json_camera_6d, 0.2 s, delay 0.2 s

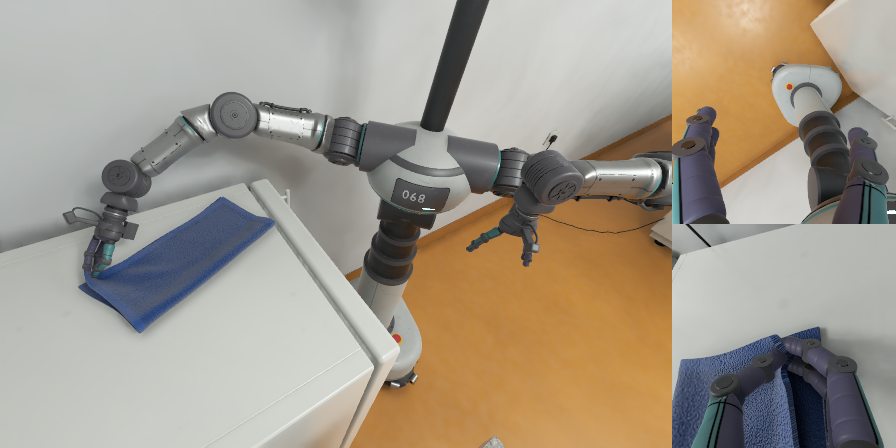R -423 84 576, -26 96 -12, -81 -15 57, 0, tips 0 -4 94, 8 5 96, -8 5 96. L 297 54 601, -9 71 70, -98 -21 8, 83, tips 0 50 96, 8 -49 97, -8 -49 97. Camera 537, 9 -71 -70
{"right": {"position": [-0.423, 0.084, 0.576], "rotation": [-0.532, -0.251, -0.809, -0.805, -0.146, 0.575], "gripper": 0.000, "thumb": [0.000, -0.004, 0.094], "index": [0.008, 0.005, 0.096], "middle": [-0.008, 0.005, 0.096]}, "left": {"position": [0.297, 0.054, 0.601], "rotation": [-0.198, 0.677, -0.709, -0.976, -0.205, 0.077], "gripper": 0.083, "thumb": [0.000, 0.050, 0.096], "index": [0.008, -0.049, 0.097], "middle": [-0.008, -0.049, 0.097]}}

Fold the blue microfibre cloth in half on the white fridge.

{"right": {"position": [-0.427, 0.091, 0.582], "rotation": [-0.539, -0.252, -0.804, -0.803, -0.133, 0.581], "gripper": 0.000, "thumb": [0.000, 0.003, 0.090], "index": [0.008, -0.001, 0.093], "middle": [-0.008, -0.002, 0.093]}, "left": {"position": [0.298, 0.054, 0.601], "rotation": [-0.198, 0.677, -0.709, -0.976, -0.205, 0.077], "gripper": 0.083, "thumb": [0.000, 0.050, 0.096], "index": [0.008, -0.049, 0.097], "middle": [-0.008, -0.049, 0.097]}}
